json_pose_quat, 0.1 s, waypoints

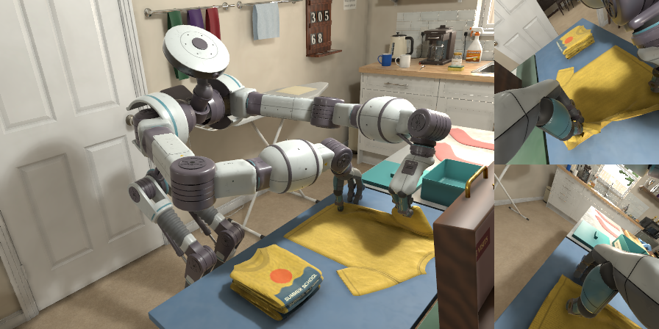R 727 60 824, 0 0 -100, 19 98 0, 51, tips 21 22 153, 30 94 155, 6 93 155. L 936 -25 899, 5 26 -96, 16 95 27, 0, tips 20 -47 154, 31 -62 155, 6 -61 153. Base. Camera 1148 -1053 1485, -55 73 -39, 81 58 -7
{"right": {"position": [0.727, 0.060, 0.824], "rotation": [0.002, -0.093, -0.996, -0.001], "gripper": 0.051, "thumb": [0.021, 0.022, 0.153], "index": [0.030, 0.094, 0.155], "middle": [0.006, 0.093, 0.155]}, "left": {"position": [0.936, -0.025, 0.899], "rotation": [0.014, 0.084, 0.987, 0.133], "gripper": 0.000, "thumb": [0.020, -0.047, 0.154], "index": [0.031, -0.062, 0.155], "middle": [0.006, -0.061, 0.153]}, "base": [0.000, 0.000, 0.000]}

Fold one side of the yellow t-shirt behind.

{"right": {"position": [0.727, 0.060, 0.818], "rotation": [0.000, -0.093, -0.996, -0.008], "middle": [0.006, 0.094, 0.155]}, "left": {"position": [0.937, -0.025, 0.898], "rotation": [0.013, 0.085, 0.988, 0.127], "gripper": 0.001, "thumb": [0.025, -0.079, 0.141], "index": [0.028, -0.041, 0.145], "middle": [0.007, -0.053, 0.149]}}
